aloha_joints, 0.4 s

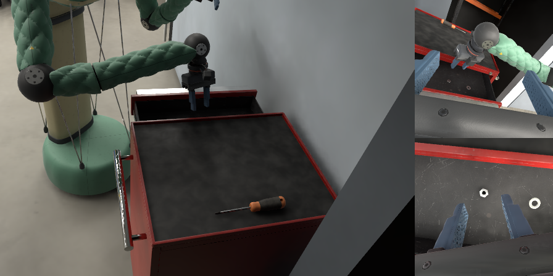R joints 44 37 -55 108 -142 99 78, 770 -190 974, 29 -14 -95, -44 -90 0, 45. L joints 2 17 -5 140 -114 60 -11, 578 90 1214, 53 -84 -7, -81 -53 26, 110. Torso joints 848. Camera 1215 -1139 1768, -28 69 -67, 86 49 14
[0.038, 0.295, -0.079, 2.452, -1.993, 1.045, -0.185, 1.00, 0.767, 0.653, -0.956, 1.879, -2.478, 1.723, 1.363, 0.41, 0.848]

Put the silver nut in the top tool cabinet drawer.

[0.036, 0.295, -0.079, 2.451, -1.992, 1.044, -0.187, 1.00, 0.838, 0.727, -0.969, 2.034, -2.382, 1.782, 1.351, 0.41, 0.849]
